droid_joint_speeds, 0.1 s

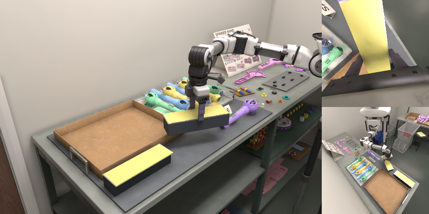R joints 13 96 -85 90 -83 95 -134, 709 293 152, -1 -1 -100, -53 85 0, 75. Torso joints 670. Base. Camera 579 1234 663, 25 -85 -46, -96 -28 0

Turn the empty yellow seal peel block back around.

[0.04, -0.08, 0.02, -0.02, -0.06, -0.01, -1.41, 0.44, 0.000, 0.000, 0.000, 0.00]
